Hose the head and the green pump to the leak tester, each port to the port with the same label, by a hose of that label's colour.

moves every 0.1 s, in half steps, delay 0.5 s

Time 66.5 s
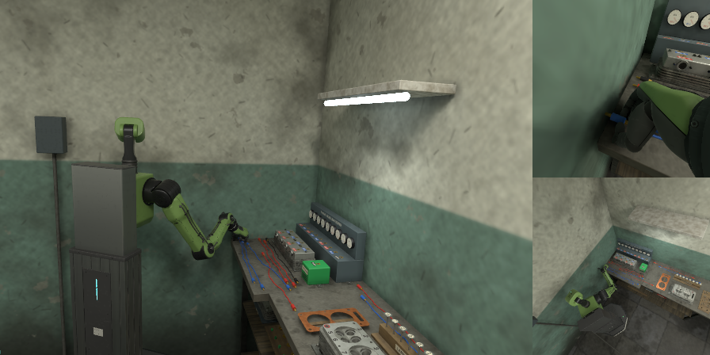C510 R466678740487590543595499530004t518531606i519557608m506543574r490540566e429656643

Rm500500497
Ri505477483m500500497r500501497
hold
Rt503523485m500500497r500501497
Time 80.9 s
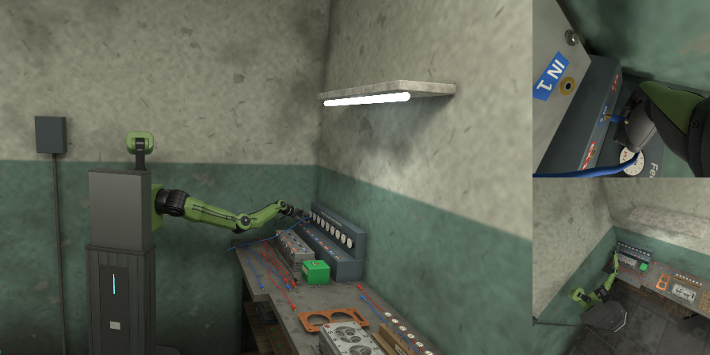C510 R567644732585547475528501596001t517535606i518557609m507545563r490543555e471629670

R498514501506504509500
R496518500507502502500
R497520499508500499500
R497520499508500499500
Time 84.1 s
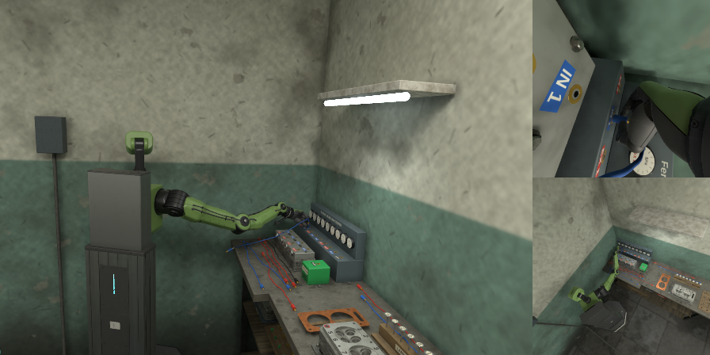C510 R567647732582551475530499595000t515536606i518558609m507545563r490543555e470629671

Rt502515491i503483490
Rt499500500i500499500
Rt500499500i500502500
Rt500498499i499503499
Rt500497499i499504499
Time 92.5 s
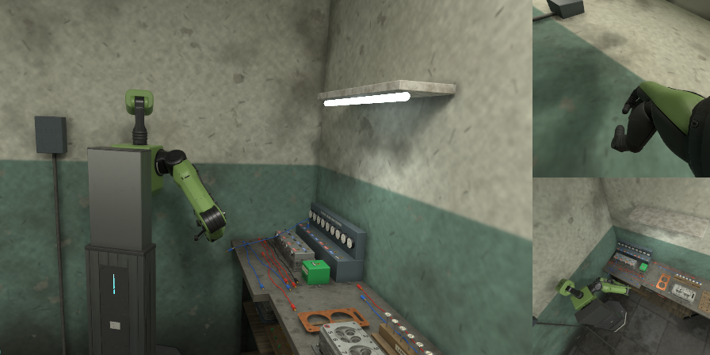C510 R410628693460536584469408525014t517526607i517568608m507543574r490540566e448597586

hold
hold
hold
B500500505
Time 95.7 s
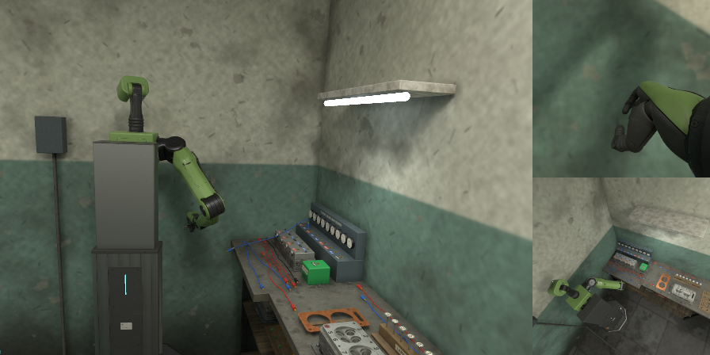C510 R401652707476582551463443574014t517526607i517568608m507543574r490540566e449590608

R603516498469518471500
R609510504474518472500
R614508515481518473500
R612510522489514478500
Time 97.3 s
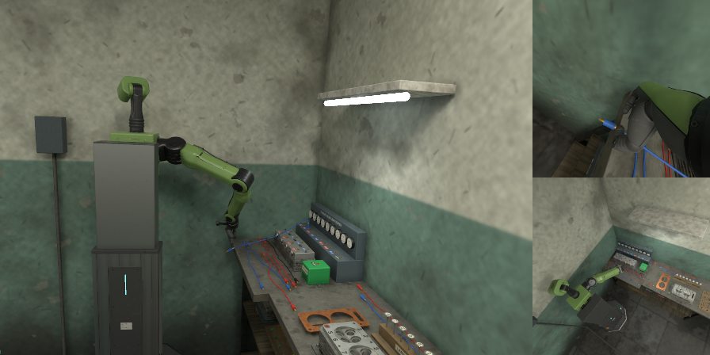C510 R456669706515599503476500597014t517526607i517568608m507543574r490540566e473568633

R510532504512500502500
R508538503512500502500
R504536505512500502500
R499528503510500503500
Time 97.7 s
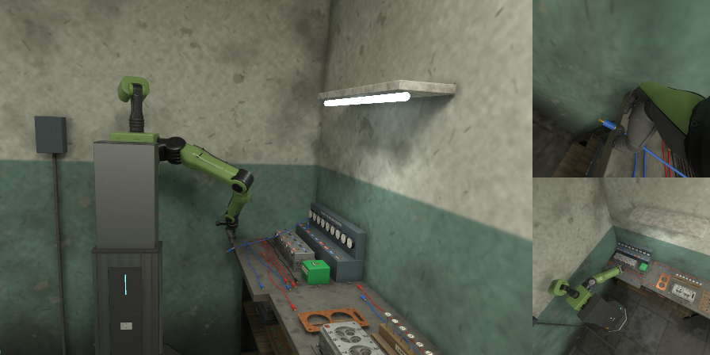C510 R457670706515599505476498597014t517526607i517568608m507543574r490540566e471570631

R499518503
R498510501502500499500
R498504501502498499500
R498502501
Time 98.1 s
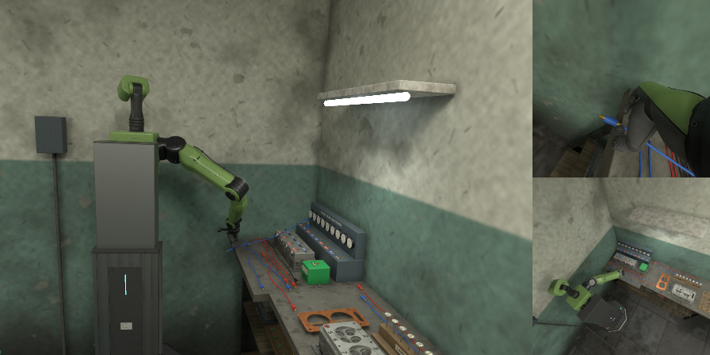C510 R459676707514598513476490597014t517526607i517568608m507543574r490540566e464580626

hold
hold
hold
R501500504500502500500t501505500i501495500
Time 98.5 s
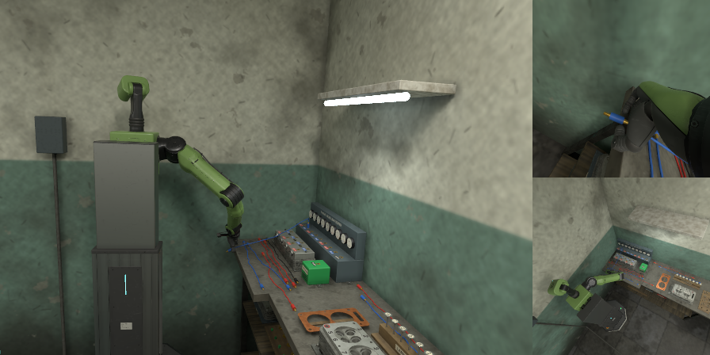C510 R458679707514598517476487596014t517526607i517568608m507543574r490540566e462584625

R504502505
R502502506i501495500
Ri500495500
Rt500501500i500495500
R500500500t500502500i500495500
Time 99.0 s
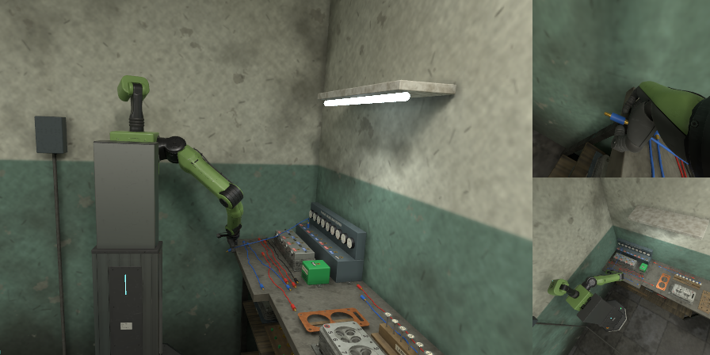C510 R458680707514597518475486596014t517526607i517567608m507543574r490540566e461584625

Rt500503500i501495500
Rt500500499i500499499
Rt501509495i502491495m500500499r500500499
Rt502519489i503483488m500500497r500500497
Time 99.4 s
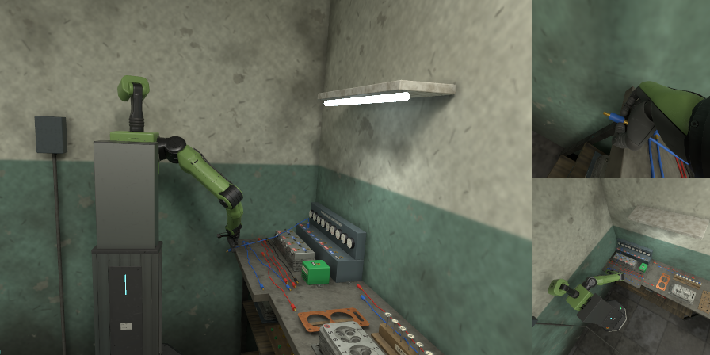C510 R459680708514597518476486596005t518531607i518560608m507543574r490540566e461585625

Rt503525485i505479484m500500497
Rt503523485m500500497r500500497
Rt504524485i505477483m500500497r500500497
Rt503524485m500500497
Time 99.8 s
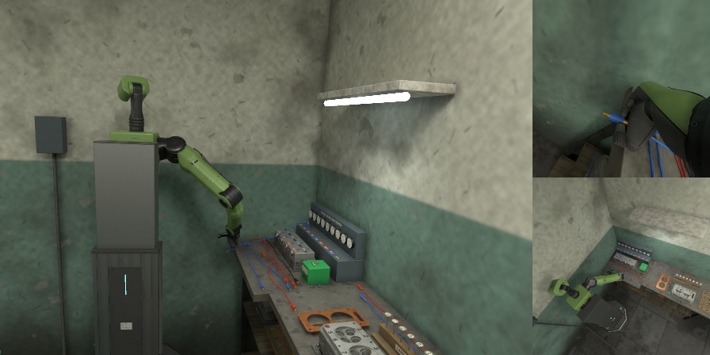C510 R459680708514597518476486596003t517532607i518557608m507543574r490540566e461585625

Rm500500497r500500497
hold
Ri506476482m500500497r500501497
hold
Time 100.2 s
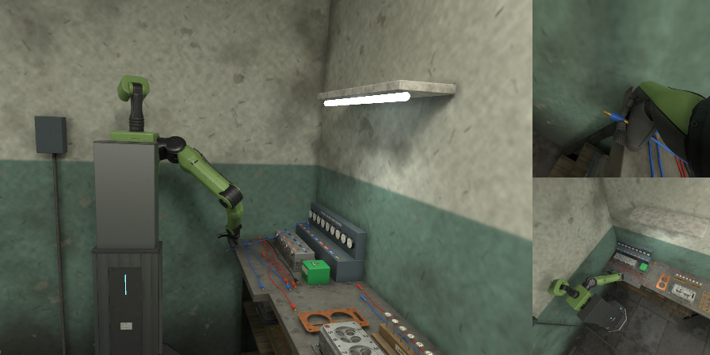C510 R459680708514597518476486596000t518535605i519557607m507543570r490540562e461585625

R500498500
R500490500498498501500t503524484i506477481m500501498r500501499
R505480502496498501500
R519464505492498501500
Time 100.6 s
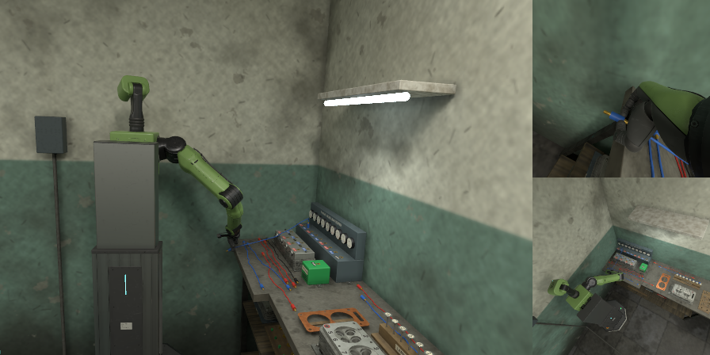C510 R459680708514597518476486596000t518535606i518557608m507543565r490541558e461585625

R527450515488498496500m500501499r500501499
R520440533485500484500
R510438548489506472500
R516444552493512462500
R534452547494516453500
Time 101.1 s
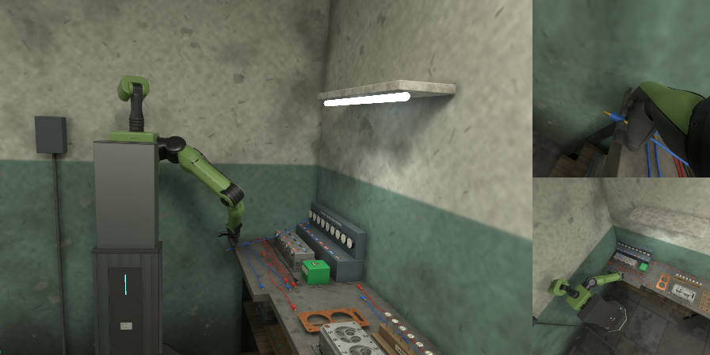C510 R460677708513598516476487596000t518535606i518557608m507544563r490542557e465580627

R560458538494518446500
R583462532489522444500
R599464521483524446500
R606462512478524451500
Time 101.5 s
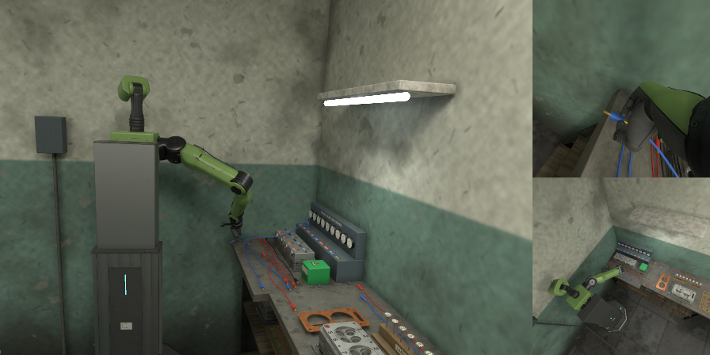C510 R464665715526596508477498597001t518535606i518557608m507545562r490543556e473569637

R611458503475526454500
R613454496475526458500
R607452488473526463500
R601448484472526468500
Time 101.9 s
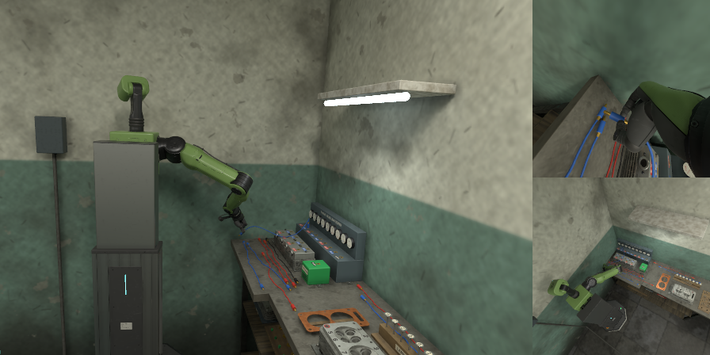C510 R479656722560580497492510599001t518535606i518557608m507545562r490543556e470575640

R593446478474526472500
R586444477473526476500
R576444474475524480500
R569444473476524484500
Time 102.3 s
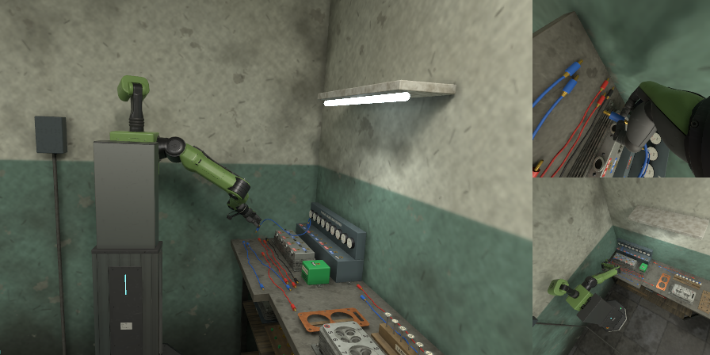C510 R502647721578556472515526595001t518535606i518557608m507545562r490543556e468580647

R562444473476524488500
R554444474477522492500
R549444476476520494500
R542442477478520498500
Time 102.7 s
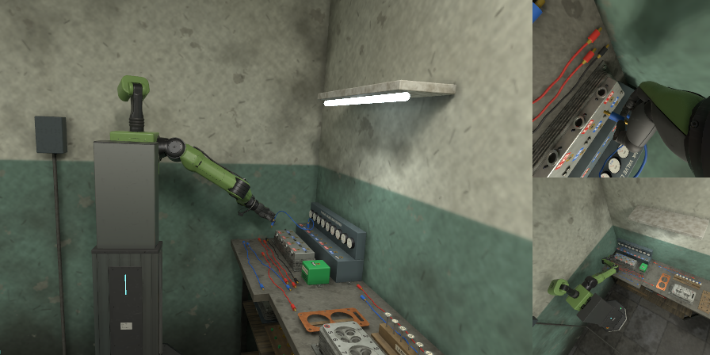C510 R520636716579534449538539584001t518535606i518557608m507545562r490543556e468580654

R538444481479518502500i506476480
R533446485480516504500
R530444490481512507500
R527442498483508511500
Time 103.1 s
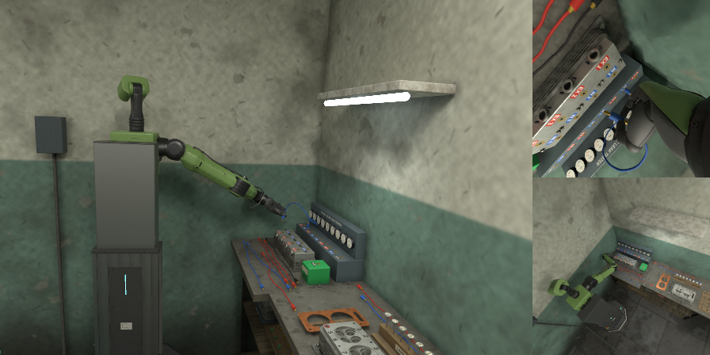C510 R532624710571519432553548569001t518535606i518557608m507545562r490543556e468578660

R524440508484504515500
R519444516487498516500
R516450524491492514500
R510462524496490510500
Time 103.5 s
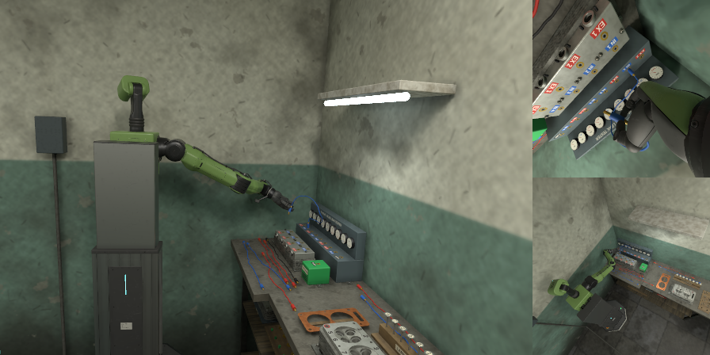C510 R539613706562509422560559554001t518535606i518557608m507545562r490543556e468575667

R506478515498494505500
hold
R500500500500500500500
hold
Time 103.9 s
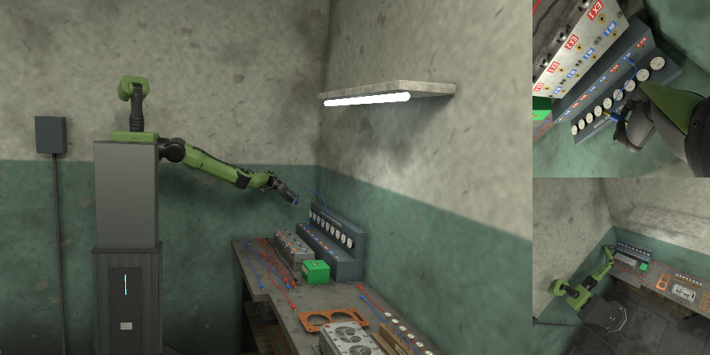C510 R544601708560508420554570547001t518535606i518557608m507545562r490543556e468570674

hold
B500500499
B498500491
B495500475
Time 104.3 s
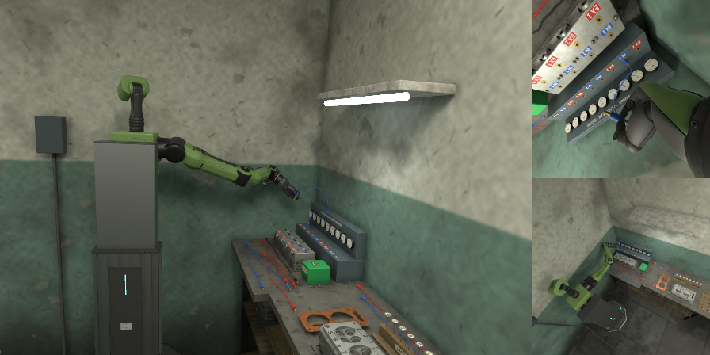C510 R546597710563509423549573548001t518535606i518557608m507545562r490543556e468569676

R500500496t503523485i506476479 B491500456
R503500492 B489501441
B487501432
R502498495 B486501429
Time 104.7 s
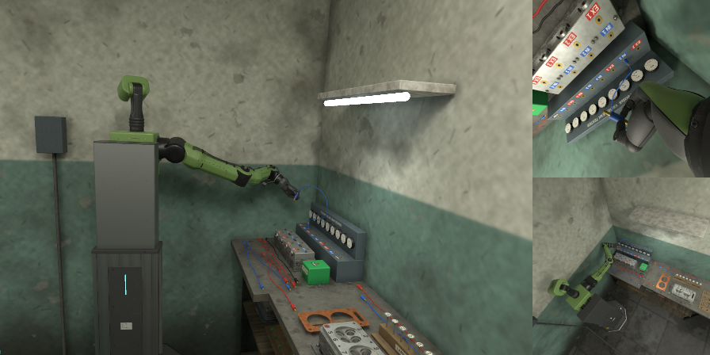C510 R546598710562509422549573548001t518535606i518557608m507545562r490543556e469569675

B486501433
B488501442
B491500456
R498500505 B495500473
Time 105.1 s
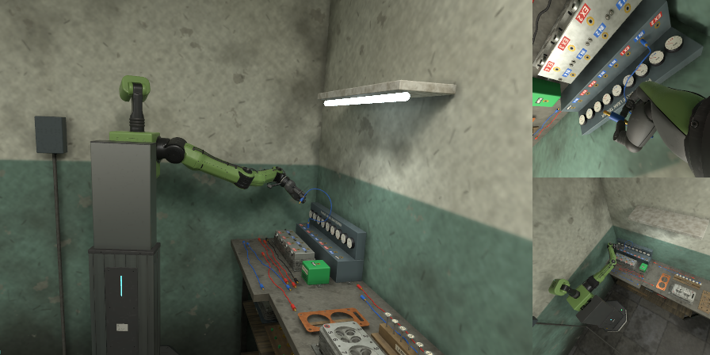C510 R555598681552509415555573541001t518535606i519557608m507545562r490543556e475569653

R497500508
R496500510
hold
R498498501
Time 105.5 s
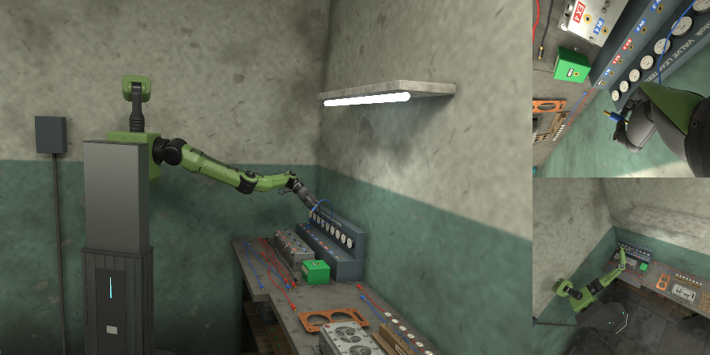C510 R562598637535509407562573530001t518535606i519557608m507545562r490543556e478569627

hold
hold
hold
hold
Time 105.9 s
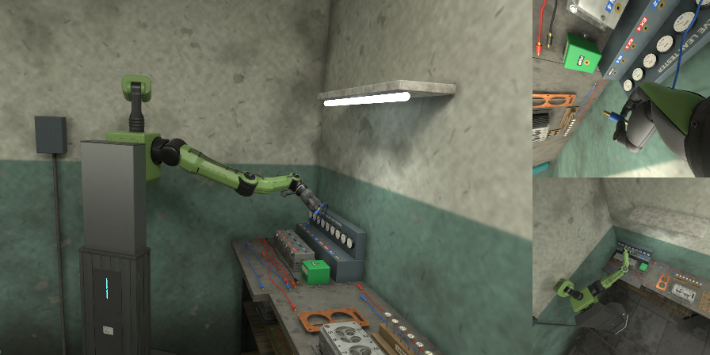C510 R562598631532509406563573529001t518535606i519557608m507545562r490543556e478569624

hold
hold
R500508500e500508500
R500520500e500520500
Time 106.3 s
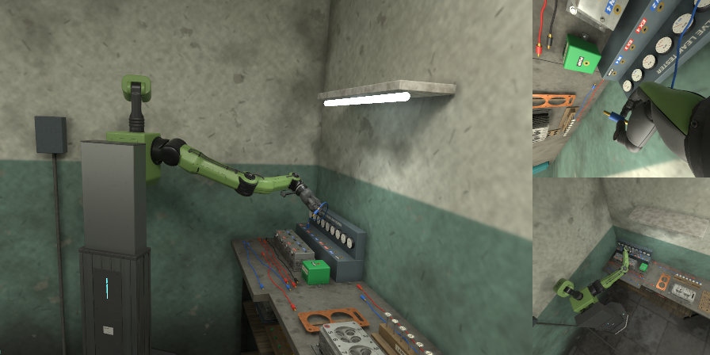C510 R562598631533509406562573529001t518535606i519557608m507545562r490543556e478569624

R498532501e500534500
R500542500e500542500
R500552500e500548500
R500558500e498552501
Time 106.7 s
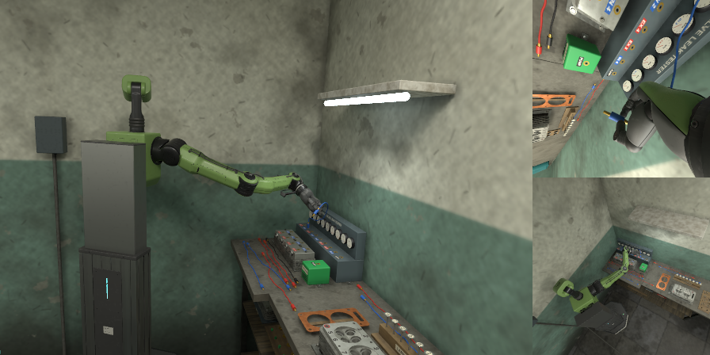C510 R562598631533509406563573529001t518535606i519557608m507545562r490543556e478570624

R498554501e498550501
R498548501e500548500
R500546500e500546500
R500546500e500546500
